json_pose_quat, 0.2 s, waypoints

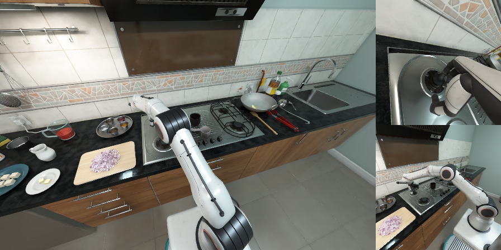R 812 152 25, -3 1 -100, 71 -70 -3, 34, tips 22 28 161, 22 105 162, 9 62 105, -14 57 94, -30 56 85. Base. Head -16 42. Camera 23 134 679, 71 -21 -67, -28 -96 0
{"arm": {"position": [0.812, 0.152, 0.025], "rotation": [0.012, -0.922, -0.387, 0.011], "gripper": 0.034, "thumb": [0.022, 0.028, 0.161], "index": [0.022, 0.105, 0.162], "middle": [0.009, 0.062, 0.105], "ring": [-0.014, 0.057, 0.094], "little": [-0.030, 0.056, 0.085]}, "base": [0.000, 0.000, 0.000], "head": [-0.283, 0.731]}

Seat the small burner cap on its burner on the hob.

{"arm": {"position": [0.812, 0.153, 0.023], "index": [0.021, 0.105, 0.163], "middle": [0.009, 0.061, 0.105]}}
